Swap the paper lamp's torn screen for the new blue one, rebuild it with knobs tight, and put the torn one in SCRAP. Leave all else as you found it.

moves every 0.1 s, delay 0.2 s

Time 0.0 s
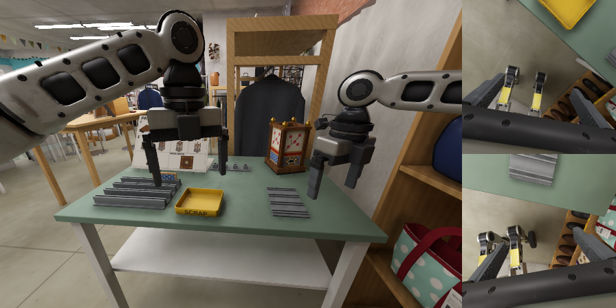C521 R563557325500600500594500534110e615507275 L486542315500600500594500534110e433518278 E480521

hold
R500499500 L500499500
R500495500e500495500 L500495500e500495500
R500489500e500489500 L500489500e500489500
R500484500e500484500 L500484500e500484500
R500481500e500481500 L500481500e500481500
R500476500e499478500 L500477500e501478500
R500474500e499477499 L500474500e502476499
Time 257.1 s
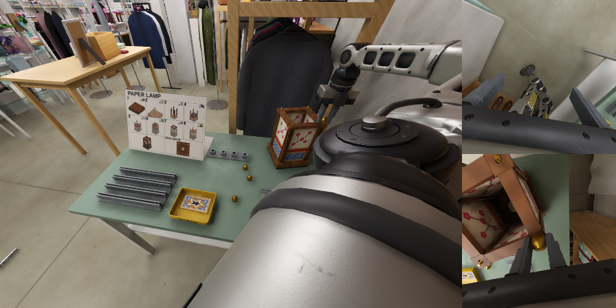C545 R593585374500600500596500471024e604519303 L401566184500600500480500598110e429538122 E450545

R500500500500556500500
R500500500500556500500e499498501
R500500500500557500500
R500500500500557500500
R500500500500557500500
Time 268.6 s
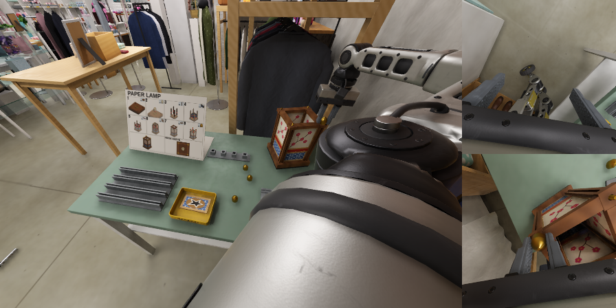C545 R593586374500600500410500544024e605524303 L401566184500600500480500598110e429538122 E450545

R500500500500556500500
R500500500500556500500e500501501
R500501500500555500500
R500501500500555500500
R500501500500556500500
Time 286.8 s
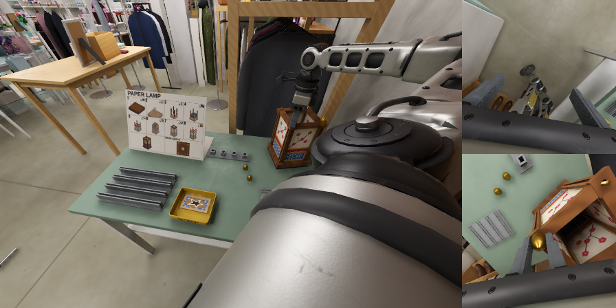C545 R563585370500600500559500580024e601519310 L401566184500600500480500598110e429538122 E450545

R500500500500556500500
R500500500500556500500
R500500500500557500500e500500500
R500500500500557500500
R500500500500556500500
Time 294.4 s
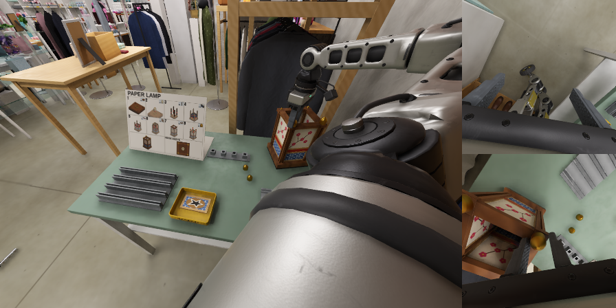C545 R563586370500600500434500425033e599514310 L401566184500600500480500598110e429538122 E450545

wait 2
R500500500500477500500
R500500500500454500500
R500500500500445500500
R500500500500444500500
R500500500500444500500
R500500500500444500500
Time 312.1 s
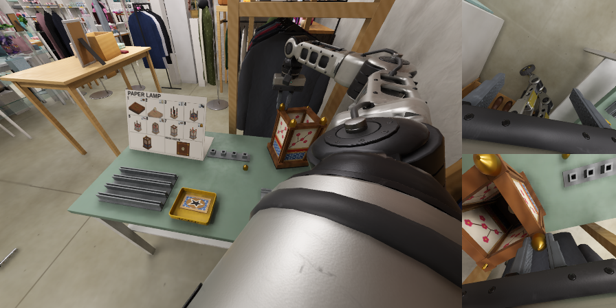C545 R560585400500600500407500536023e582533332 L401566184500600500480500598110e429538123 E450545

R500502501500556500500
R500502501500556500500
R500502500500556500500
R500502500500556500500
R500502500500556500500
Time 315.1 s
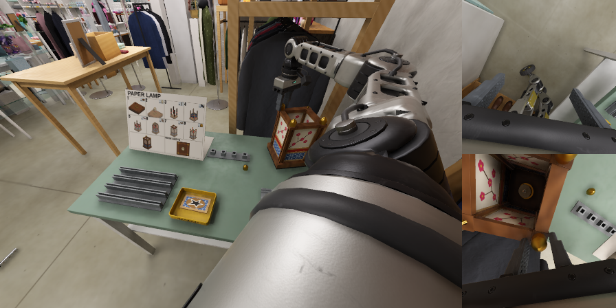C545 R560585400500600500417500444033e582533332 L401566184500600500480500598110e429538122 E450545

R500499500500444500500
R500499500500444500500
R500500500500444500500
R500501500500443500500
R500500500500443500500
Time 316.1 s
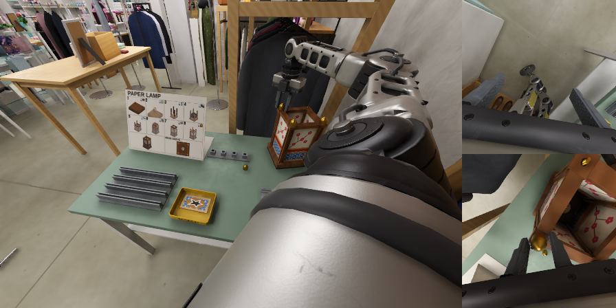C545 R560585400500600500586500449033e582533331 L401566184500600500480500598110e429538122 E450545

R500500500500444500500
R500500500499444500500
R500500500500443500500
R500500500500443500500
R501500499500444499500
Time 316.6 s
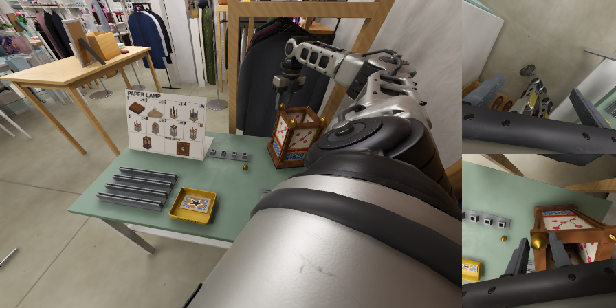C545 R560585400499600500587501549033e582533332 L401566184500600500480500598110e429538122 E450545

R500500500500444500500
R500500500500443500500
R500500500500443500500
R500500500500444500500
R500500500500448500467
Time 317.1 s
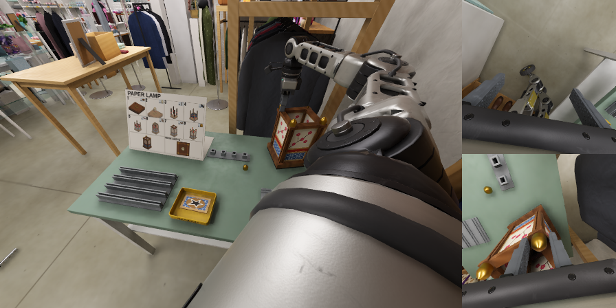C545 R560585400500600499501501600033e582534332 L401566184500600500480500598110e429538122 E450545

R500500500500467500500
R500500500500487500500
hold
R500500500500504500500
R500500500500524500500
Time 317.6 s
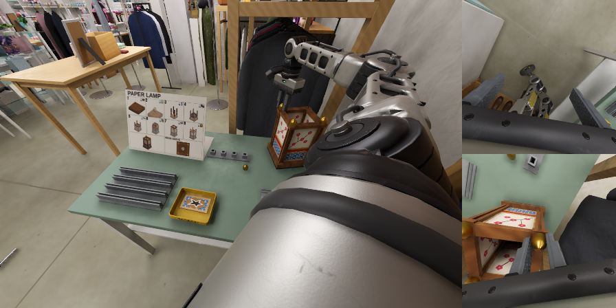C545 R560585400500600499452501588024e582534332 L401566184500600500480500598110e429538122 E450545

R500500500500545500500
R500500500500554500500
R500500500500556500500
R500500500500557500500
R500500500500557500500
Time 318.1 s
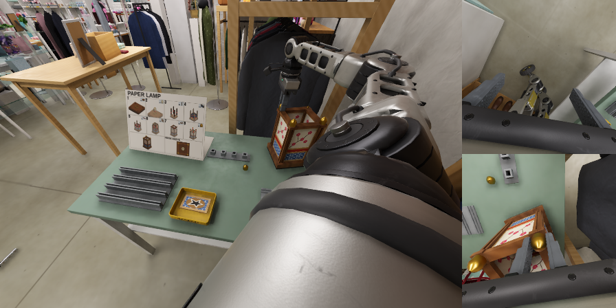C545 R560585400500600499525501597024e582534332 L401566184500600500480500598110e429538122 E450545

R500500500500556500500
R500500500500556500500
R500500500500557500500
R500500500500557500500
R500500501500557500500
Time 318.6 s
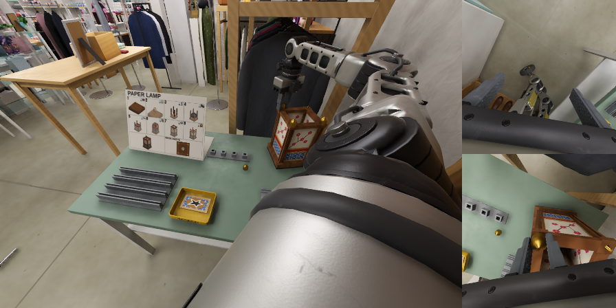C545 R560585400500600500596500526024e582533331 L401566184500600500480500598110e429538122 E450545

R500500501500556500500
R500500500500556500500
R500500500500557500500
R500500500500557500500
R500500500500557500500
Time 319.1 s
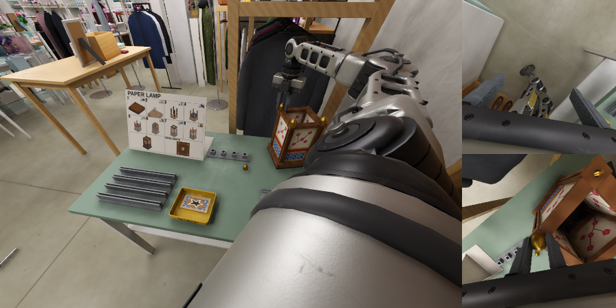C545 R560585400500600500571500430024e582533331 L401566184500600500480500598110e429538122 E450545

R500500500500556500500
R500500500500556500500
R500500500500557501500
R500500500500557501500
R500500500500557500500
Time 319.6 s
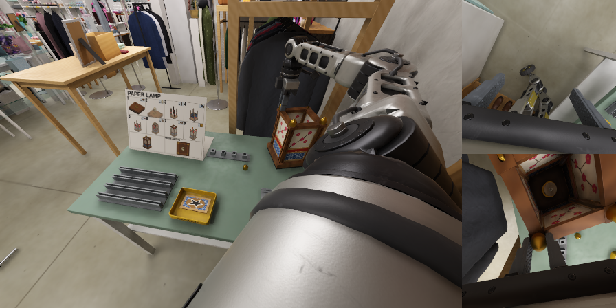C545 R560585400500600500475500403024e582533331 L401566184500600500480500598110e429538122 E450545

R500500500500553500515
R500500500500533500509
R500500500500512500500
hold
hold
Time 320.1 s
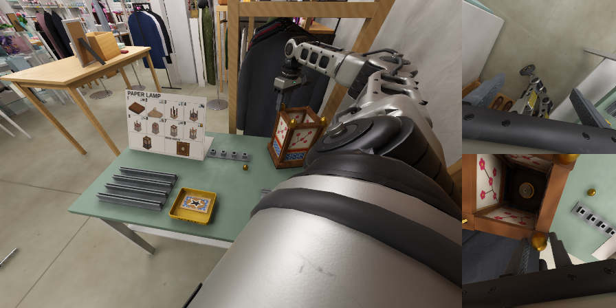C545 R560585400500600500417500444033e582533332 L401566184500600500480500598110e429538122 E450545

hold
R500500500500477500500
R500500500500453500500
R500500500500444500500
R500500500500444500500
R500500500500444500500
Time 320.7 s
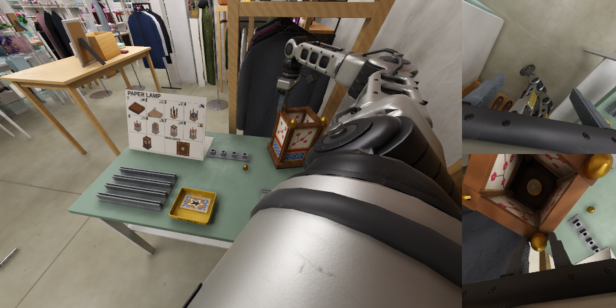C545 R560586400500600500458500409033e582533331 L401566184500600500480500598110e429538122 E450545

R500500500500443500500
R500500500500443500500
R500500500500443500500
R500500500500444500500
R500500500500444500500
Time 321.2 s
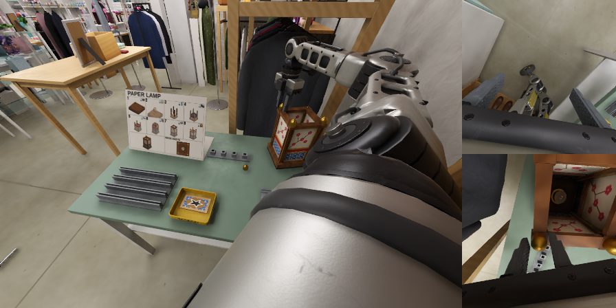C545 R560585400499600501558501418033e582533331 L401566184500600500480500598110e429538122 E450545

R500500500500443500500
R500500500500443500500
R500500500500444500500
R500500500500444499500
R500500499500443499500
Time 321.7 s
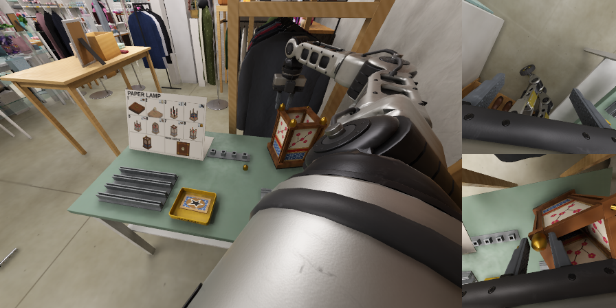C545 R560585400499600500600501509033e582533332 L401566184500600500480500598110e429538122 E450545

R500500499500443500500
R500500500500444500500
R500500500500444500500
R500500500500443500500
R500500500500443500500
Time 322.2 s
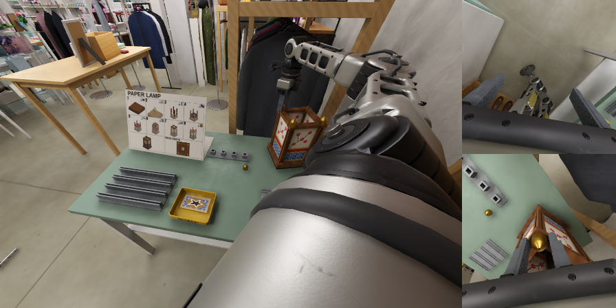C545 R560586400500600500542500591033e582534332 L401566184500600500480500598110e429538122 E450545

R500500500500444500500
R500500500500448500500
R500500500500467500500
R500500500500487500500
hold
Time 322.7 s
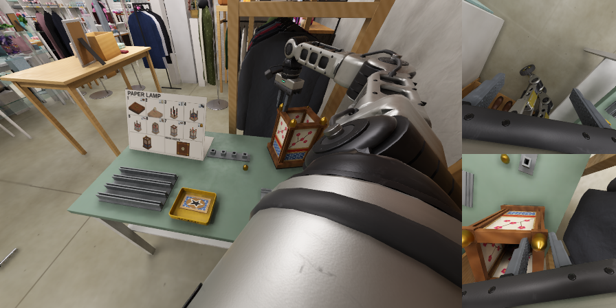C545 R560585400500600500454500589033e582534332 L401566184500600500480500598110e429538122 E450545

R500500500500500500467
hold
hold
hold
R500500500500504500500
R500500500500524500500
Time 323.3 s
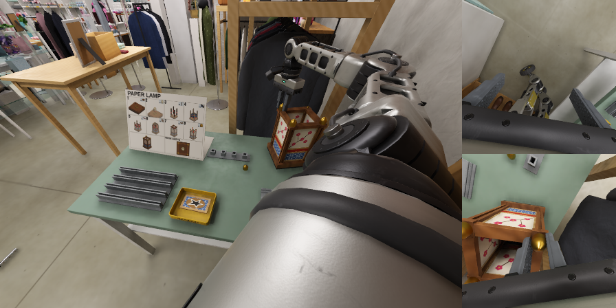C545 R560586400500600500452500588024e582534332 L401566184500600500480500598110e429538122 E450545

R500500500500545500500
R500500500500554500500
R500500500500556500500
R500500500500557500500
R500500500500557500500
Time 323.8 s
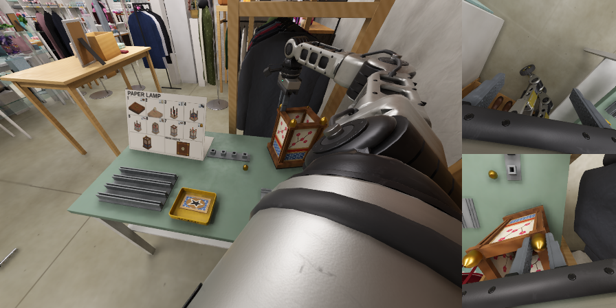C545 R560586400500600500515500599024e582534332 L401566184500600500480500598110e429538122 E450545

R500500500500556500500
R500500500500556500500
R500500500500557500500
R500500500500557500500
R500500500500557500500
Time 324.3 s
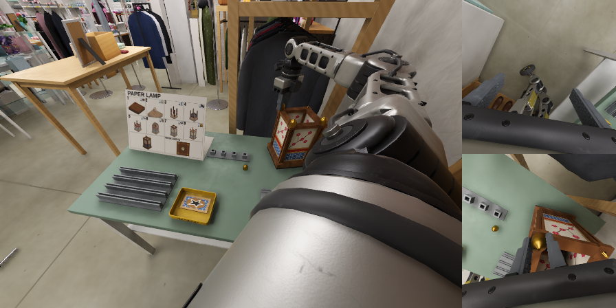C545 R560586400500600500593500537024e582533332 L401566184500600500480500598110e429538122 E450545

R500500500500556500500
R500500500500556500500
R500500500500557500500
R499500500500557500500
R499500500500556500500
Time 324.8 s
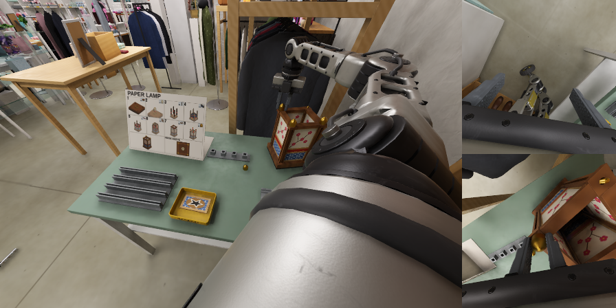C545 R560586400500600500578500438024e582533331 L401566184500600500480500598110e429538122 E450545

R499500500500556500500
R500500500500557500500
R500500500500557500500
R499500501500557500500
R499500501500556500500
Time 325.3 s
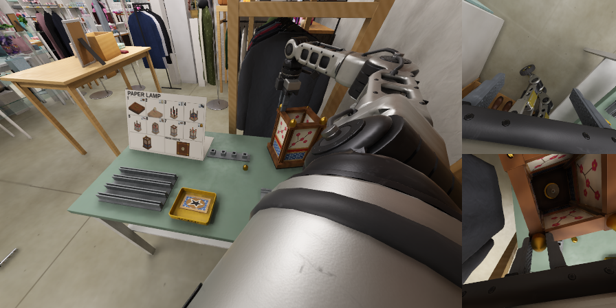C545 R560586400500600500485500401024e582533331 L401566184500600500480500598110e429538122 E450545

R499500501500553500515
R500500501500534500509
hold
R500500500
hold
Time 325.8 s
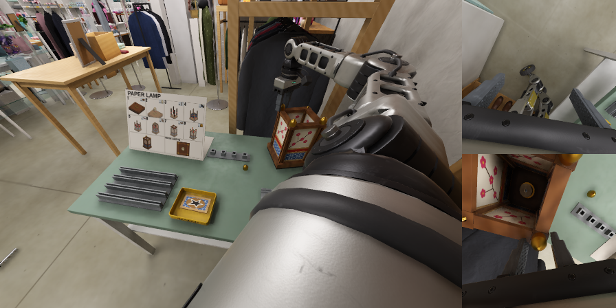C545 R560586400500600500417500444033e582534332 L401566184500600500480500598110e429538122 E450545

hold
R500500500500477500500
R500500500500454500500
R500500500500444500500
R500500500500444500500
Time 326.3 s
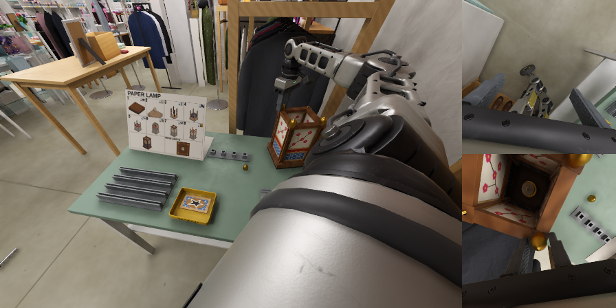C545 R560586400500600500449500414033e582534332 L401566184500600500480500598110e429538122 E450545

R500500500500444500500
R500500500500443501500
R500500500500443501500
R501500500500444500500
R500500499500444499500
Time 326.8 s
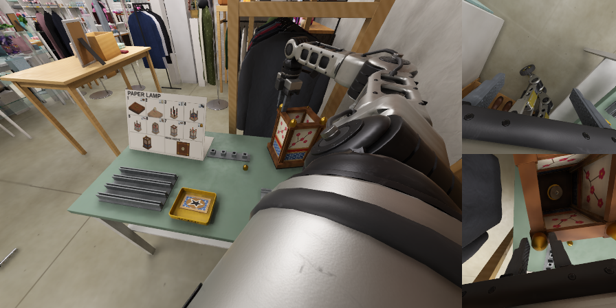C545 R560586400499600500539501408033e582533332 L401566184500600500480500598110e429538122 E450545

R500500499500444500500
R500500500500444500500
R500500500500444500500
R500500500500443500500
R500500500500443500500
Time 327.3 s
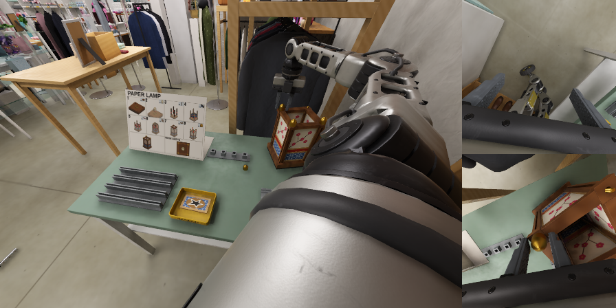C545 R560586400499600500599501487033e582533332 L401566184500600500480500598110e429538122 E450545

R500500500500444500500
R500500500500444500500
R500500500500444500500
R500500500500443500500
R500500500500443500500
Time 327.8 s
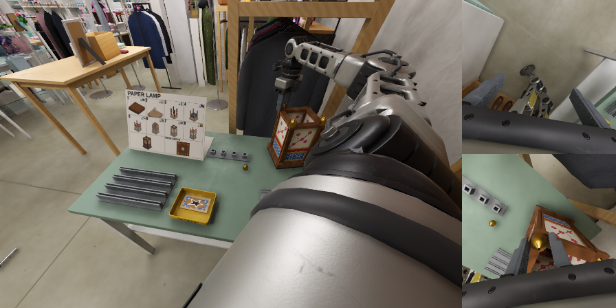C545 R560586400500600499561501579033e582534332 L401566184500600500480500598110e429538122 E450545

R500500500500444500500
R500500500501444500500
R500500500501444500500
R500500500500444499500
R500500500500443500500
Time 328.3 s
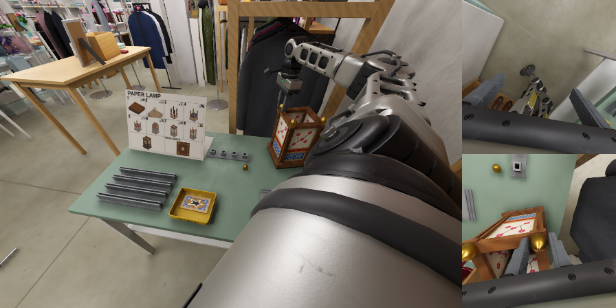C545 R560586400500600500462500592033e582533332 L401566184500600500480500598110e429538122 E450545

R500500500500443500500
R501500500500444500500
R500500500500444500500
R500500501500448500500
R500500500500467500500
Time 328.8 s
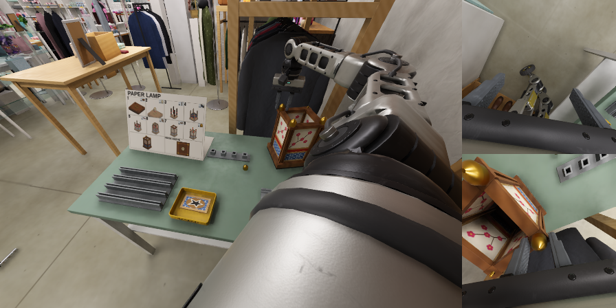C545 R560586400500600500401500513033e582533332 L401566184500600500480500598110e429538122 E450545

R500500500500488500500
R500500500500498500500
R500500500500500500467
hold
R500500500
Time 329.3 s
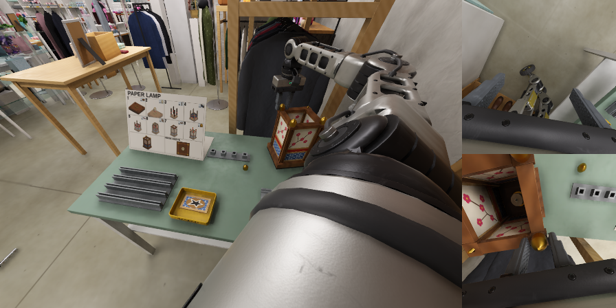C545 R560586400501600500401501484024e582533332 L401566184500600500480500598110e429538122 E450545

hold
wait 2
R500500500500523500500
R500500500500546500500
R500500500500555500500
R500500500500555500500
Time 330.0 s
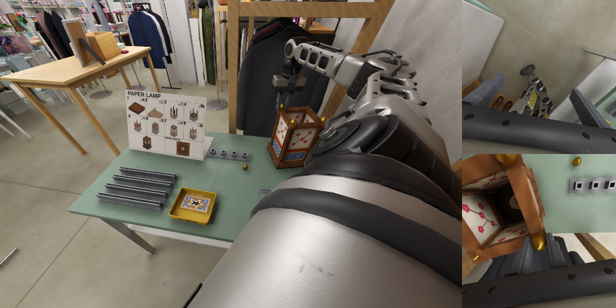C545 R560586400500600500401500517024e582534332 L401566184500600500480500598110e429538122 E450545

R500500500500555500500
R500500500500555500500
R500500500500556500500
R500500500500556500500
R500500500500556500500
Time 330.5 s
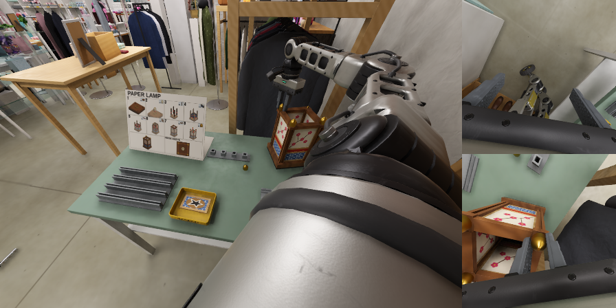C545 R560586400500600500463500593024e582534332 L401566184500600500480500598110e429538122 E450545

R500500500500556500500
R500501500500555500500
R499501500500555500500
R499501500500556500500
R500501500500556500500
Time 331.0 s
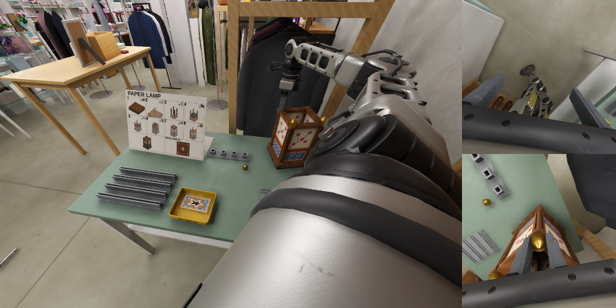C545 R560586400500600500560500580024e582533332 L401566184500600500480500598110e429538122 E450545

R500501501500555500500
R500501501500555500500
R500501501500556500500
R500501500500556500500
R500501500500556500500
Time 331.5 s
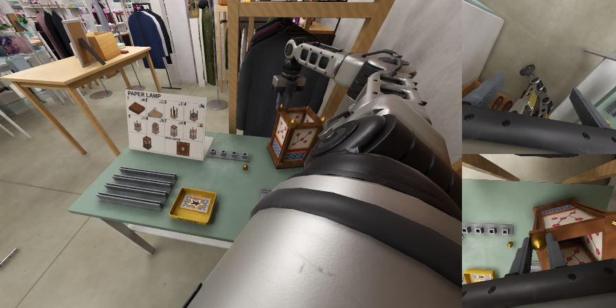C545 R560586400500600500599500489024e582533332 L401566184500600500480500598110e429538123 E450545

R500501500500556500500
R500501501500555500500
R500501501500555500500
R500501500500556500500
R500501500500552500500
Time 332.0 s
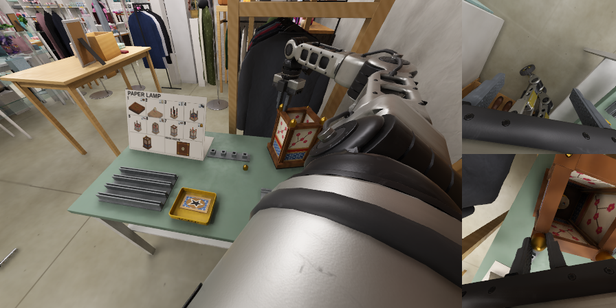C545 R560586400500600500542500409024e582533332 L401566184500600500480500598110e429538123 E450545

R500501500500533500500
R500501500500513500500
hold
hold
R500501500500511500500
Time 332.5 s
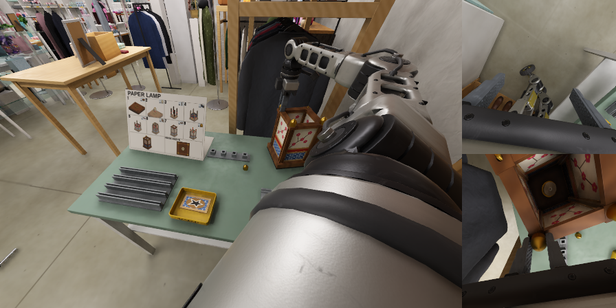C545 R560586400500600500494500400024e582533332 L401566184500600500480500598110e429538122 E450545

R500501500500520500500
R500501500500516500500
hold
hold
R500501500500513500500
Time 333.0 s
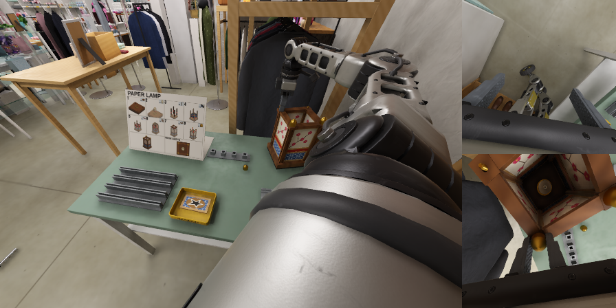C545 R560586400500600501475501403024e582533332 L401566184500600500480500598110e429538122 E450545

R500501500500523500500
R500501500500518500500
hold
hold
hold
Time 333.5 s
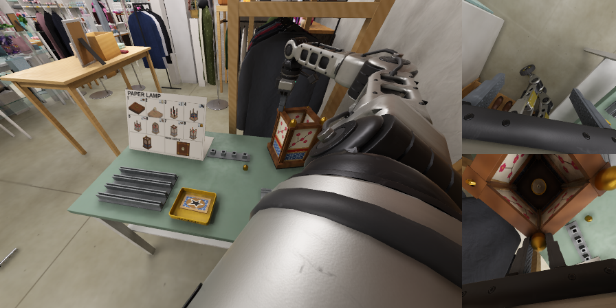C545 R560586400500600501455501411023e582533332 L401566184500600500480500598110e429538122 E450545

R500500500500501500518
hold
hold
R501500500500501500500
R501491500
R500475500
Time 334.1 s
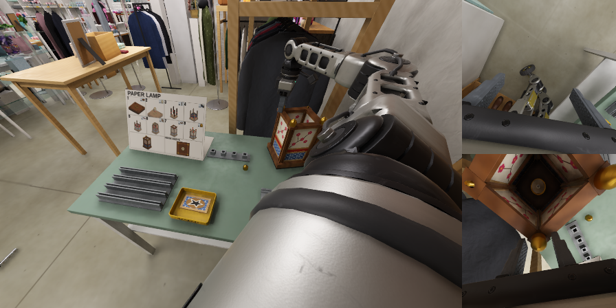C545 R560586400500600500454501411041e582533331 L401566184500600500480500598110e429538122 E450545

R493469495500491500500
R483476485500476500500
R475490478500461500500
R471505473500451500500
R471518473499446500500
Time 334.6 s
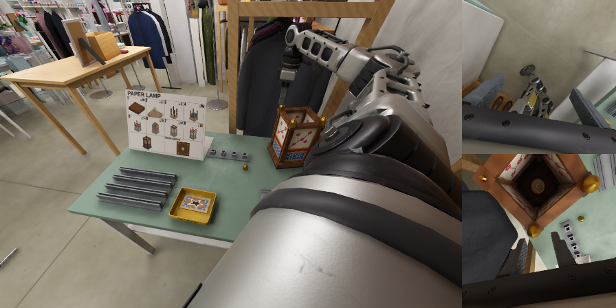C545 R555575396500600501475501403041e584528330 L401566184500600500480500598110e429538122 E450545

R474526475499445500500
R476529478499444501500
R477530479499444501500
R477531480500444501500
R478534480500445500500
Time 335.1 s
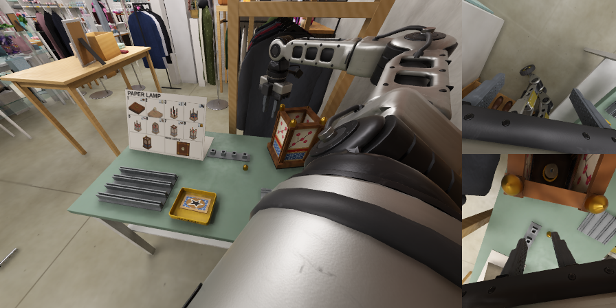C545 R541586383500600500569500427041e586524328 L401566184500600500480500598110e429538122 E450545

R480539481500445500500
R481545483500445500500
R482549484500444500500
R483552484500444500500
R485551485500447500500
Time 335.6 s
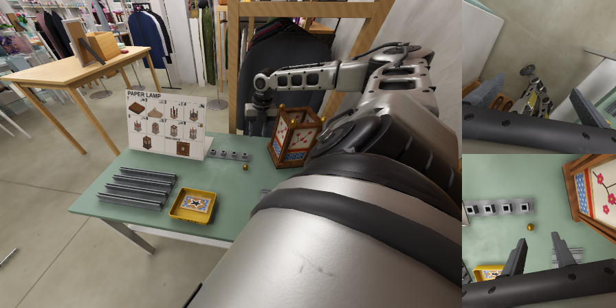C545 R530607373500600500598500521041e583533331 L401566184500600500480500598110e429538122 E450545

R486548487500452500500
R489542490500464500500
R494533495500482500500
R499521499500494500500
R501509500
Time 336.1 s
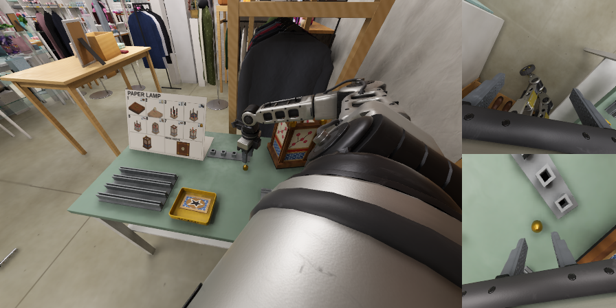C545 R522633366500600500550500586041e578548333 L401566184500600500480500598110e429538122 E450545

hold
hold
hold
hold
R499509501
R498518501
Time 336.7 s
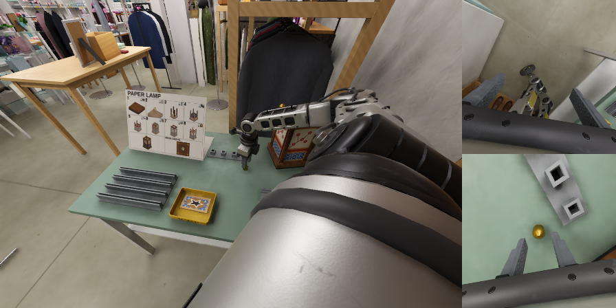C545 R523636366500600499548500588041e577550333 L401566184500600500480500598110e429538122 E450545

R499522500
R500518500e494508501
R500511500
hold
hold
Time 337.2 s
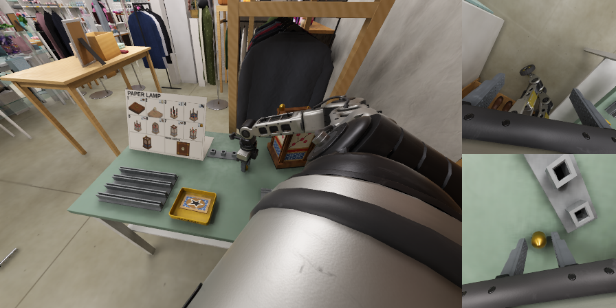C545 R522645367500600499549500587041e575555333 L401566184500600500480500598110e429538122 E450545

R500500499501500500460
hold
R500500500
hold
R500498500
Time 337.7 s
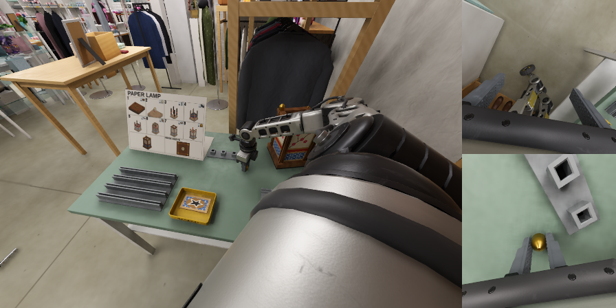C545 R522645367500600500548500587024e575555333 L401566184500600500480500598110e429538122 E450545

R500489500
R500481500
R500478501
R500482500
R500489500
hold
